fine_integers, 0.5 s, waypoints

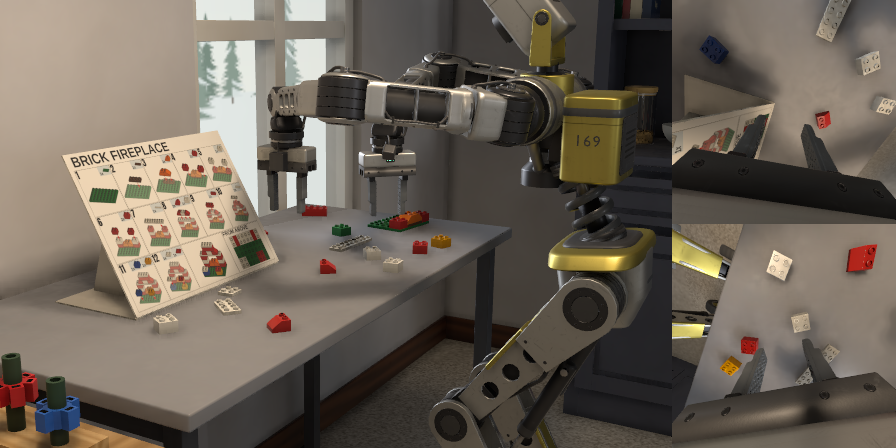R 338 93 102, -1 -1 -100, 75 66 -1, 50. L 489 245 122, 0 0 -100, -100 -6 0, 50. Base. Camera -439 1731 479, 47 -86 -22, -88 -48 0
33752,9333,10232,-12992,-28554,161,5033,48877,24463,12202,22836,-21525,8,5033,0,0,0

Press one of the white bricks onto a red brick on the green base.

35801,12272,4939,-12995,-28584,37,5033,48964,25018,12227,22859,-21528,-11,5033,6,3,2
